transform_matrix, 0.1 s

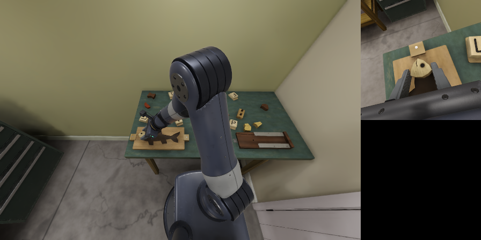R 365 353 54, 2 65 -76, 100 -3 0, 43. Base. Camera 14 154 673, 58 -1 -81, -1 -100 0
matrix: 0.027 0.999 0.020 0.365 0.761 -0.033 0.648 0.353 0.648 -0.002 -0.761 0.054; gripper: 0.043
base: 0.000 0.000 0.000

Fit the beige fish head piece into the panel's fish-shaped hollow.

matrix: 0.027 0.999 0.020 0.365 0.761 -0.034 0.648 0.352 0.648 -0.002 -0.761 0.053; gripper: 0.030
